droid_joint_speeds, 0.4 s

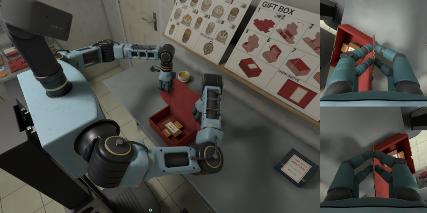R joints 57 25 -56 81 61 -105 -108, 511 -136 994, -10 0 -100, -89 46 9, 0, tips 19 -8 131, 19 6 130, -19 7 131, -19 -7 130. L joints 69 30 -75 83 75 -95 -100, 509 135 994, -8 0 -100, 86 50 -7, 0, tips 18 8 130, 19 -7 130, -19 -8 131, -19 6 131. Torso joints 810. Base. Camera 68 -475 1703, 36 56 -75, 80 -60 -6

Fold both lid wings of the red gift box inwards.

[-0.15, 0.09, 0.03, 0.37, -0.11, 0.02, 0.87, 1.00, 0.000, 0.000, 0.000, 0.000, 0.000, 0.000, 0.000, 0.000, 0.000, 0.000, 0.000, 0.000, -0.11, 0.12, 0.03, 0.38, -0.18, 0.04, 0.94, 1.00, 0.000, 0.000, 0.000, 0.000, 0.000, 0.000, 0.000, 0.000, 0.000, 0.000, 0.000, 0.000, 0.002, 0.000, 0.000, 0.000]
